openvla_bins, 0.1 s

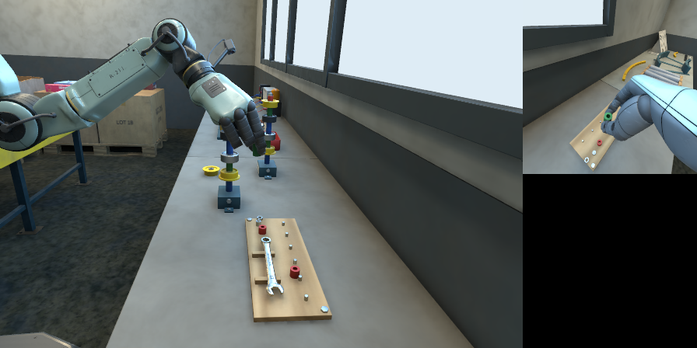R -11 -57 657, 40 76 51, 43 33 -84, 3, tips 19 39 148, 22 70 150, 8 54 76, -13 51 67. Camera 394, 5 -94 -35

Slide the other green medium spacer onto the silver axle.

122 114 138 128 119 125 0 128 128 128 128 128 128 128 128 128 128 128 128
